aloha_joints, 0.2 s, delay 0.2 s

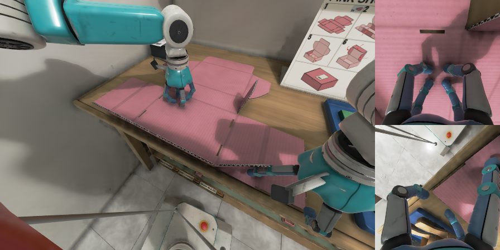R joints 58 35 -87 120 60 -96 106, 267 -160 45, -3 -24 -97, 99 -12 0, 43, tips 0 -28 111, 96 0 109, 0 28 111, -96 0 108. L joints 47 33 -58 84 55 -84 -89, 463 188 12, 2 1 -100, 78 62 2, 31, tips 0 24 120, 21 0 120, 0 -21 119, -21 0 120. Torso joints 479. Base. Head 22 51. Camera 144 28 307, 58 24 -78, 38 -93 0
[0.816, 0.582, -1.017, 1.465, 0.968, -1.469, -1.550, 0.25, 0.000, 0.024, 0.120, 0.021, 0.000, 0.120, 0.000, -0.021, 0.119, -0.021, 0.000, 0.120, 1.008, 0.607, -1.516, 2.100, 1.049, -1.672, 1.853, 0.34, 0.000, -0.028, 0.111, 0.096, 0.000, 0.109, 0.000, 0.028, 0.111, -0.096, 0.000, 0.108, 0.479, 0.000, 0.000, 0.000, 0.389, 0.894]

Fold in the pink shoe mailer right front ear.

[0.803, 0.563, -1.028, 1.421, 0.974, -1.441, -1.577, 0.35, 0.000, 0.029, 0.123, 0.029, 0.000, 0.123, 0.000, -0.029, 0.123, -0.029, 0.000, 0.123, 1.105, 0.504, -1.452, 1.910, 1.155, -1.674, 1.762, 0.34, 0.000, -0.028, 0.111, 0.096, 0.000, 0.109, 0.000, 0.029, 0.111, -0.096, 0.000, 0.109, 0.478, 0.000, 0.000, 0.000, 0.386, 0.894]
